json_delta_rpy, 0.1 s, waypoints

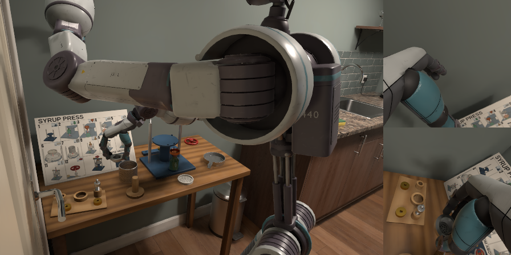R 598 75 176, 1 -1 -100, 82 57 0, 46, tips 22 23 153, 30 89 155, 6 90 154. L 862 47 617, 0 0 -100, -94 33 0, 119, tips 21 14 152, 30 -130 154, 6 -130 154. Base. Camera -184 685 705, 52 -77 -37, -80 -59 8

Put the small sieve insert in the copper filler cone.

{"right": {"position": {"x": -19.9, "y": -80.3, "z": 7.4}, "rotation": {"roll": -0.1, "pitch": 0.5, "yaw": 2.2}, "grip": 0.27, "thumb": {"thumb_x": 0.9, "thumb_y": 11.4, "thumb_z": -1.8}, "index": {"index_x": -0.8, "index_y": -7.9, "index_z": -2.0}, "middle": {"middle_x": 0.2, "middle_y": -2.8, "middle_z": -0.6}}, "left": {"position": {"x": -0.3, "y": 0.8, "z": 0.1}, "rotation": {"roll": 0.1, "pitch": 0.0, "yaw": 0.0}, "thumb": {"thumb_x": -0.1, "thumb_y": 0.0, "thumb_z": 0.0}}, "base": {"forward": -0.2, "left": -0.3, "turn_left": 0.0}}
